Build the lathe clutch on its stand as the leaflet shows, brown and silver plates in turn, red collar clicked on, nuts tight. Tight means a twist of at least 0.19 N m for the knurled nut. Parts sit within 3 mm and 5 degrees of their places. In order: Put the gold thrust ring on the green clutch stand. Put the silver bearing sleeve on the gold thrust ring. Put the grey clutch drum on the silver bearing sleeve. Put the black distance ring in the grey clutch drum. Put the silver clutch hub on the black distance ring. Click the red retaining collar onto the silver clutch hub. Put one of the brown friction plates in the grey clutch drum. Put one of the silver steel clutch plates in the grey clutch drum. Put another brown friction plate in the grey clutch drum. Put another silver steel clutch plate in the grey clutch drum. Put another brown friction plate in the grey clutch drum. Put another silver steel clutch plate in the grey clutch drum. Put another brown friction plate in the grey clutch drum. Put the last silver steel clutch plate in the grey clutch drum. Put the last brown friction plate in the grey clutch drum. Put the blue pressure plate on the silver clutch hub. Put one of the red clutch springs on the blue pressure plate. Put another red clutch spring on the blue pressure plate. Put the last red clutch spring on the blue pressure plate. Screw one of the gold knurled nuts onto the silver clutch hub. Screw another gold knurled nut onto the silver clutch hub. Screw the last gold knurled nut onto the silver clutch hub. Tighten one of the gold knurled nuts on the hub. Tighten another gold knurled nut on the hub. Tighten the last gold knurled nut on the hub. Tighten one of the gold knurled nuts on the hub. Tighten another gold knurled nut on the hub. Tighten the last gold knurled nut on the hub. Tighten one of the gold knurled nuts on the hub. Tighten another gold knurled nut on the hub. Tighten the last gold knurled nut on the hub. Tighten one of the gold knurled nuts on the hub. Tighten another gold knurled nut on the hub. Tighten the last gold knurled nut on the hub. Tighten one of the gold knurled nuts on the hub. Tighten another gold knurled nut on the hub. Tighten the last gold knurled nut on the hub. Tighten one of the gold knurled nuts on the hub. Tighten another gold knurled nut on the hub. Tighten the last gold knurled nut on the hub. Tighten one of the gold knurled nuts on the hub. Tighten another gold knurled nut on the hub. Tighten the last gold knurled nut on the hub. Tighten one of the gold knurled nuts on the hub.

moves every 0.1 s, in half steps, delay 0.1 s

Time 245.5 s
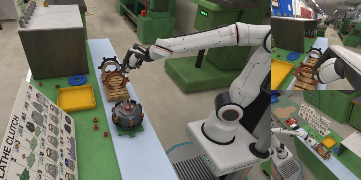C536 R487628469447585500478487597000t521557677i523579678m508562605r486557594l470556584e629556414

Rt503530487i505471487l501501496
Rt504533485i506469485m501500495r500500496
Ri505469485m501500495r500500496l501501496
Rr500500496
Rm500500496r500501496l500501497
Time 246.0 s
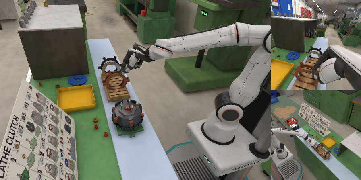C536 R487628469447585500478487597000t522559676i524577677m509562599r486557588l470557579e629556414

Rm500500496r500501496l500501497
hold
Rm500500496r500501496l500501497
R502494499m500500496l500501497
R502486499
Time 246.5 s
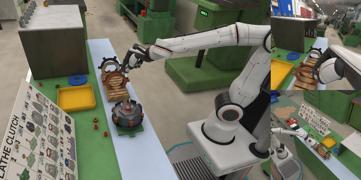C536 R487628469447585500478487597000t522559676i523577677m509562593r486558582l469558574e629556414

R500472500m500501497r499502498l500501499
R500460500499500498500
R502454495491502499500
R505450490484504501500
R507456483471508502500
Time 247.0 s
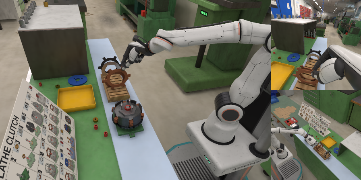C536 R488619468448585496479491597000t521559675i523577677m510563589r486560580l469560572e631556413

R509466476458512500500
R511476471449514501500
R512482466445514500500
R513484464443514501500
R513486464443514501500
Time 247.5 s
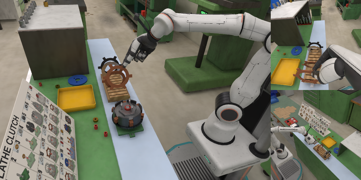C536 R490611459444577468492534594000t520559675i523577677m510563589r486560580l469560572e630556412

R515490463443512501500
R517494462441512499500
R520498459441512499500
R523506456442512499500t507532486r500501499
R528516452442510497500
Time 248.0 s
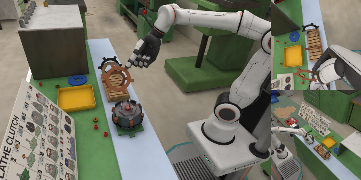C536 R495608446438550440502577563000t520559675i523577677m510563589r486560580l469560572e627556410

R533526448441510495500
R537538443441510495500
R542550437440508493500
R542560439446506491500
R539566446454506490500
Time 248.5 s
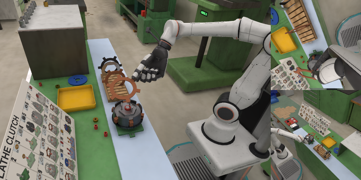C536 R504616430432517428510599514000t521558676i523576677m510563589r486561579l469560572e629556407

R529564460468504492500
R519562474480500492500
R509552489494498494500
R505544496502498493500
R502528499
